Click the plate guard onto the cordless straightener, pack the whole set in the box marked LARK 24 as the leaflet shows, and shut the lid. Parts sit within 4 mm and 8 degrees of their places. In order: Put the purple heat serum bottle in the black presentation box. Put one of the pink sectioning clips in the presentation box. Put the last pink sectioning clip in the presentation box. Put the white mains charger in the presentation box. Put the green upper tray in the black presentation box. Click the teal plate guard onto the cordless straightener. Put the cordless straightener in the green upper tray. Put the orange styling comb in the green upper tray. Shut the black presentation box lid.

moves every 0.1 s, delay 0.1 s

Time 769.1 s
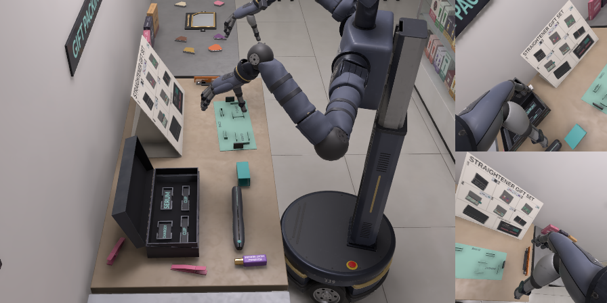C540 R512731693500600500403500525096t515488623i521606624m504606625r487607622l472604602e560693763 L497734585500600500597500476096t515512623i521394624m504394625r487393622l472396602e571731536

hold
Lm500502500
Li498500500m500519499r500511501l500502501
Li496500500m500544485r500542494l502524507
Li495500500m502555462r502563467l506554496
Lm502541456r503551448l507561468
Li498500500m502517469r502523457l505538455
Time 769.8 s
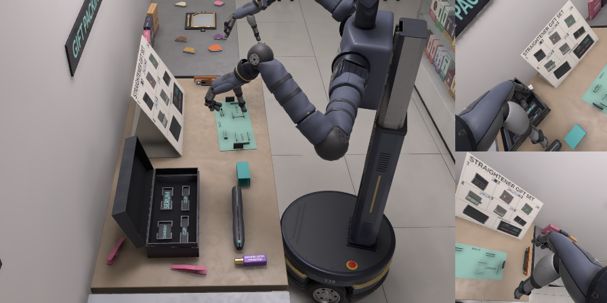C540 R512731693500600500403500525096t515488623i521606624m504606625r487607622l472604602e560693763 L497734585500600500597500476076t515512623i517395624m505448599r488450602l476438605e571731536

Ll501511465
Lm500501494l500500486
Lt500499500i500501500m500500496r500499495l500499494
L502504494501496501500t500491501i500509501
L504510483502490503500t500487501i500511501
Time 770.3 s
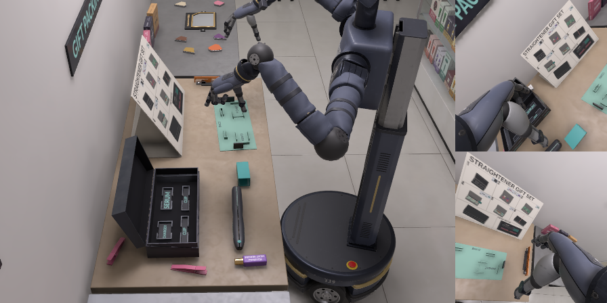C540 R512731693500600500403500525096t515488623i521606624m504606625r487607622l472604602e560693763 L497734585500600500597500476070t515511623i516396624m506456575r490460568l478461561e571731536

L506518471503484504500t500485501i500515501e495562512
L508526461503478505500t500487500i500514500e509559512
L511530455503473506500t500487500i500513500e526550508
L513531451502471507500t500486500i500512500e537542506
L513531449502470506500t500494500i500505500m500500499l501500499e534539510
